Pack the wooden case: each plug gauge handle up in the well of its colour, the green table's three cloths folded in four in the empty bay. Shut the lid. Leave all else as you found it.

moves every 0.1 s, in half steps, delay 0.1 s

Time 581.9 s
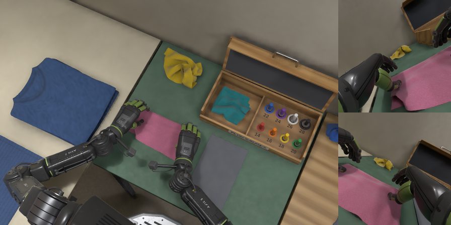C569 R490874367495582557531447579036t515521624i521572626m504572625r487573622l472575610e534851260 L455873385542582538463554425036t515479625i521428626m504428625r488427621l472425609e356841316

R509498503 L509500503
R511498505 L509500503
R508500504 L508498502
R508500504 L507496503
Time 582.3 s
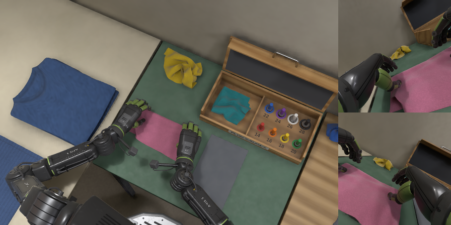C569 R491874368495582557531447579036t515521624i521572626m504572625r487573622l472575610e534851261 L457873386542582538463554425035t515478624i521428626m504428625r488427621l472425609e358842316

R508500504 L507496503t500501500
R508500504 L508496502
R508500504 L508498502
R508498504 L507498503
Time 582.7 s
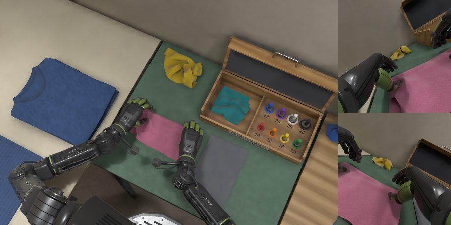C569 R493875370495582557531447579036t515521624i521572626m504572625r487573622l472575610e535851261 L459873387542582538463554425036t515479624i521428626m504428625r488427621l472425609e359842317

R508498504 L509498503
R509500503 L509498503
R507500503 L506496501
hold
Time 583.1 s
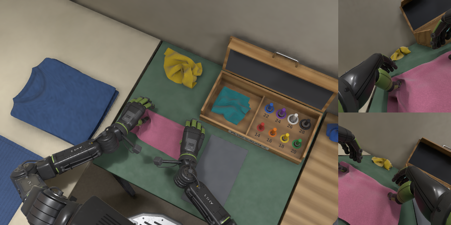C569 R494875371495582557531447579036t515521624i521572626m504572625r487573622l472575610e535850262 L460873388542582538463554425036t515479624i521428626m504428625r488427621l472425609e361843318

hold
Rt499499500
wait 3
R501498502 L497498499
R499500506 L496498501
R497500507 L496498501
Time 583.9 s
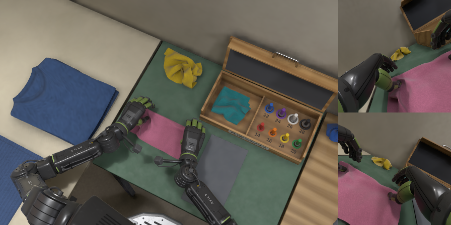C569 R494875371495582557531447579036t515522624i521572626m504572625r487573622l472575610e535850262 L460873388542582538463554425036t515479624i521428626m504428625r488427621l472425609e361843318

R499500506 L497498502
R499500506t500498501 L495498503
R498498504 L494496502
R496500505 L494496502
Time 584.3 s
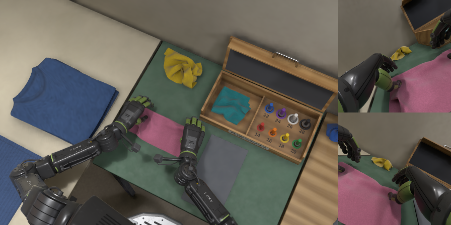C569 R494875373495582557531447579035t515522624i521572626m504572625r487573622l472575610e534850263 L459873389542582538463554425036t515479624i521428626m504428625r488427621l472425609e360842319

R497500507t500498500 L496498501
R497500507 L494498502
R497500507t500497500 L494498502
hold
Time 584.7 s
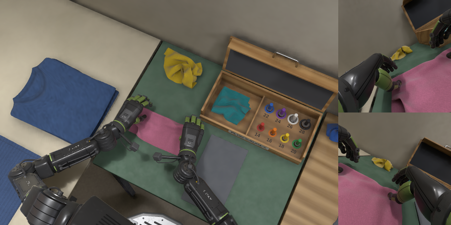C569 R493875375495582557530447579036t514521624i521572626m504572625r487573622l472575610e533850265 L458873390542582538463554425036t515479624i521428626m504428625r488427621l472425609e359842319

hold
Rt501498500
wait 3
R499492496t501499500i500499500m500499500r500496500l500497500 L501494497
R501484494t501501501r500499500l500499500 L501490497
R503472493499496498500t500502500 L501482497
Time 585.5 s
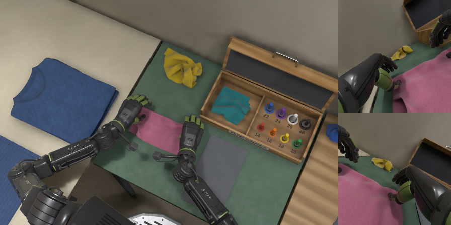C569 R493875375495582557530447579037t515521624i521572626m504572625r487573622l472575610e533850265 L457873390542582538463554425036t515479624i521428626m504428625r488427621l472425609e359841319

R503464491496490498500 L499478496
R506464484491482497500 L498474497
R510468479488476496500 L495472496
R513474479488472496500e565448506 L492472496498502501500
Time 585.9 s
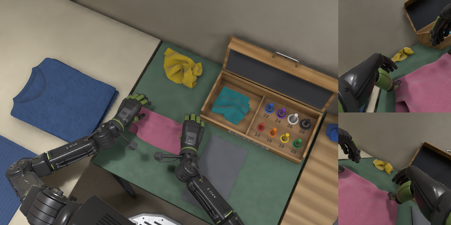C569 R493869373492584554524449583034t515522624i521571626m504571625r487572622l472574610e539846266 L457869390542582538463554425036t515479624i521428626m504428625r488427621l472425609e357839320

R511482480488470496500 L489474495
R512486482488472496500 L484476499497504499500
R510486483488472496500 L482480498496504501500
R510486483487472495500 L480480499496504501500
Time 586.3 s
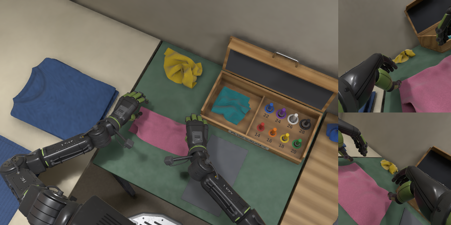C569 R495865369485589543504457590034t515522624i521571626m504571625r487572622l472574610e552835267 L454864389542583536461553425036t515479624i521428626m504428625r488427621l472425609e353834322

R510486483487472495500 L481480496496504501500
R510486483488472496500 L479478497494504499500
R510486483488472496500 L479480497494504499500
R507488485488472493500 L480480499497506499500
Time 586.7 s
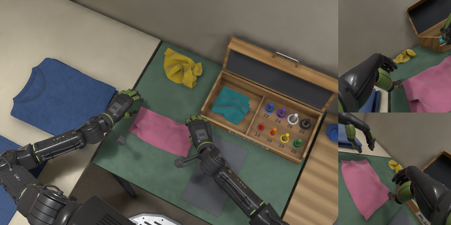C569 R497863366480593531482466592034t515522624i521571626m504571625r487572622l472574610e561822270 L450861389543585532459550424036t515479624i521428626m504428625r488427621l472425609e348827324

R505490487492472491500 L480480499497506499500
R505492487492472491500 L480480499496506501500
R507494485490474490500 L479480497496504501500
R508494487492474488500 L479480497496504501500
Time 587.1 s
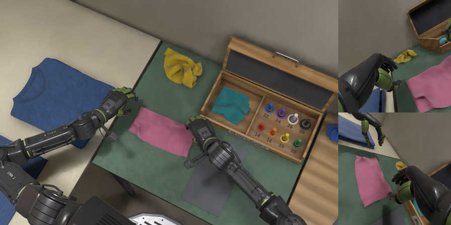C569 R498861363481596519461474588034t515522624i521571626m504571625r487572622l472574610e565808273 L445857389544585527455547424036t515479624i521428626m504428625r488427621l472425609e343818325

R505494487492472488500e500446522 L481482496496506501500
R504496488492472488500 L481482496496506501500
R504496488492472488500 L479482497496506501500
R504498488495472489500 L480480499496504501500
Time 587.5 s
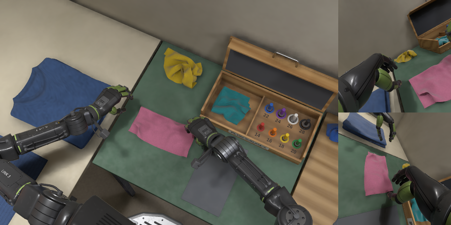C569 R500860360487599510442484580034t515522624i521571626m504571625r487572622l472574610e565797278 L440854389545587523452544424036t515479624i521428626m504428625r488427621l472425609e339809326

R504496488497472488500 L482480498496504501500
R504498488495476489500 L482482495496504501500
R503498491496480491500 L483484497497504499500
R503498493497484492500 L489488498497504499500
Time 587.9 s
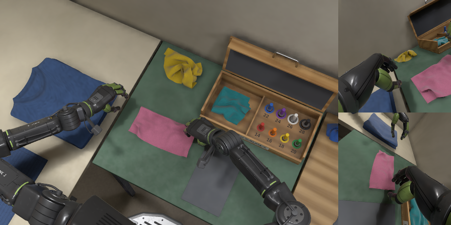C569 R501860358494600504426492567034t515522624i521571626m504571625r487572622l472574610e564796280 L436850389545588518450542424036t515479624i521428626m504428625r488427621l472425609e336800326

R501498494498488494500 L492492498
L495494496
hold
R502498496500500500500
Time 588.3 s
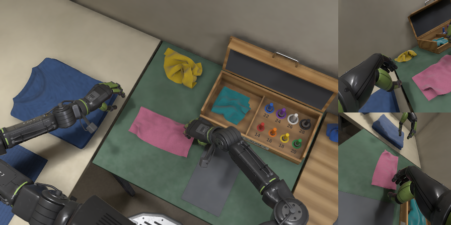C569 R501860357498600502420497560034t515522624i521571626m504571625r487572622l472574610e563796281 L434849389545588516448541425036t515479624i521428626m504428625r488427621l472425609e335796326

hold
R501498497
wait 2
L502500496
hold
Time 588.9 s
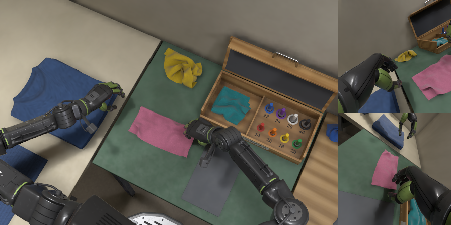C569 R501860357498600502420497560034t515522624i521571626m504571625r487572622l472574610e563796281 L434849389545588516448541425036t515479624i521428626m504428625r488427621l472425609e335796326

hold
hold
R496502498499496498500
R491508501498494497500
R486514505497492495500
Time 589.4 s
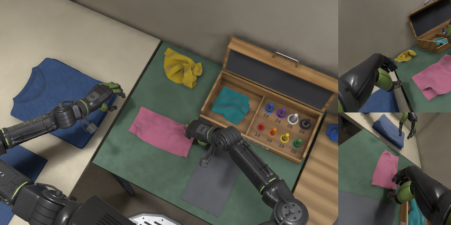C569 R501861357498600502419498559034t515522624i521571626m504571625r487572622l472574610e563796282 L434849389545588516448541425036t515479624i521428626m504428625r488427621l472425609e336797326

R482518505495488493500
R480520506494488492500
R480520506497488492500
R483522504497488492500e474504525
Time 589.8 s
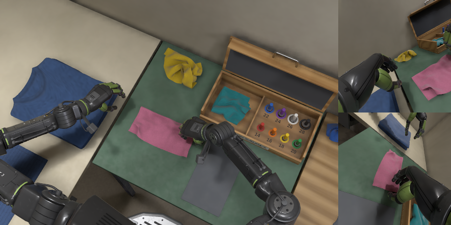C569 R497865358503600498415503553034t515522624i521571626m504571625r487572622l472574610e558798287 L434849389545588516448541425036t515479624i521428626m504428625r488427621l472425609e336797326

R488526503495490493500e472504526
R491526504495492493500e473508524
R493526500498492494500
R496522501499494496500
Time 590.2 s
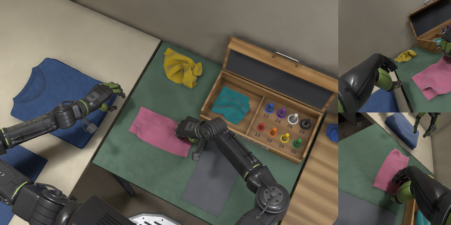C569 R494871360508600495411510545034t515522624i521571626m504571625r487572622l472574610e552799293 L434849389545588516448541425036t515479624i521428626m504428625r488427621l472425609e336797326

R497516499498496497500
hold
R501500497
hold
